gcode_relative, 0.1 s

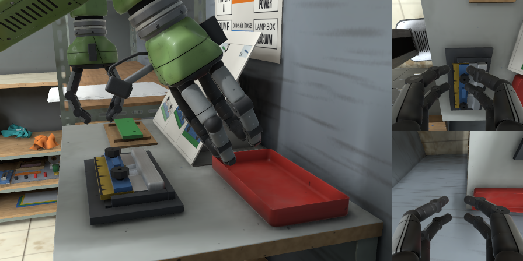R 525 -387 1020, 47 -14 -87, 10 99 -11, 26, tips 18 -23 146, 18 19 146, -18 19 146, -18 -19 146. L 413 -2 985, 1 -9 -100, 100 -10 2, 28, tips 18 22 146, 18 -21 146, -18 -21 146, -18 21 146. Base. Camera 330 -816 1155, 32 91 -25, 94 -33 -2

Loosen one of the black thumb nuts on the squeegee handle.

T1 G91 G1 X6.9 Y-1.3 Z0.5 A-4.7 B0.3 C7.1 S30.4
T2 G91 G1 X1.3 Y-2.5 Z0.2 A0.4 B-0.8 C-9.1 S29.2
